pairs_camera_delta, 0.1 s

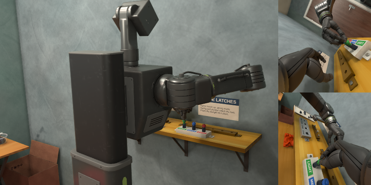R 221 124 1509, 1 94 33, -11 -33 94, 2, tips 14 33 104, 18 47 106, 3 48 105, -8 34 55, -18 33 50. L 241 99 1615, 66 75 0, -57 50 65, 25, tips 13 -13 104, 13 -65 106, 5 -36 63, -8 -33 55, -18 -33 50. Camera 504, -3 -98 -20

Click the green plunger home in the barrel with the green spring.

R: position x=+0 y=+2 z=+0 rotation rx=+0.0 ry=+0.0 rz=-0.1 grip=+1 index index_x=+0 index_y=+0 index_z=+0 middle middle_x=+0 middle_y=+0 middle_z=+0 ring ring_x=+0 ring_y=+0 ring_z=+0 little little_x=+1 little_y=+0 little_z=-1 | L: position x=+0 y=+0 z=+0 thumb thumb_x=+0 thumb_y=+0 thumb_z=+0 index index_x=+0 index_y=+0 index_z=+0 middle middle_x=+0 middle_y=+0 middle_z=+0 ring ring_x=+0 ring_y=+0 ring_z=+0 little little_x=+0 little_y=+0 little_z=+0
